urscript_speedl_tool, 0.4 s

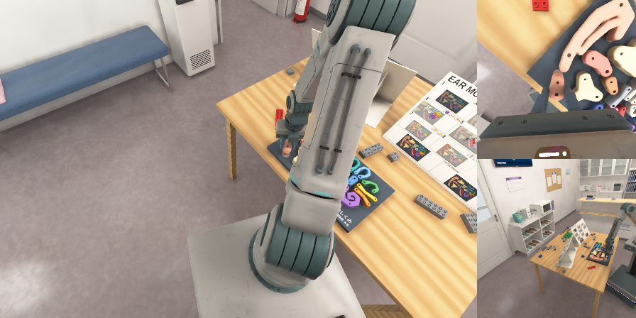R 185 716 506, 0 100 0, 100 0 -5, 31. Base. Head -16 58. Camera 788, 0 85 53, 100 0 0

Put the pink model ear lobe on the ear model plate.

speedl(in_tool([0.000, -0.003, 0.026, 0.00, 0.00, -0.04]), a=5)
rq_move(208)
set_base([0.000, 0.000, 0.000])
set_head([0.00, 0.00])
